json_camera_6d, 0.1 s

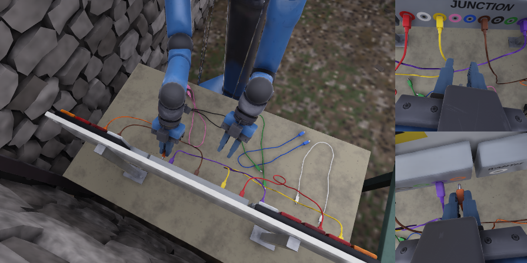R -109 65 814, -17 74 65, -90 -39 20, 11. L 92 61 776, -35 79 51, -81 -53 26, 26. Base. Camera 1042, -5 -37 -93
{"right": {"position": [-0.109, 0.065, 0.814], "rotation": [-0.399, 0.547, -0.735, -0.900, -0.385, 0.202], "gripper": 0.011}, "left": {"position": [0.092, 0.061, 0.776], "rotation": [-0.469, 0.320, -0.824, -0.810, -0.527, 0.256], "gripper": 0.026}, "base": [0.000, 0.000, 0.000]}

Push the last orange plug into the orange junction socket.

{"right": {"position": [-0.112, 0.072, 0.811], "rotation": [-0.399, 0.547, -0.736, -0.901, -0.384, 0.203], "gripper": 0.000}, "left": {"position": [0.092, 0.061, 0.776], "rotation": [-0.469, 0.319, -0.824, -0.810, -0.527, 0.256], "gripper": 0.026}, "base": [0.000, 0.000, 0.000]}
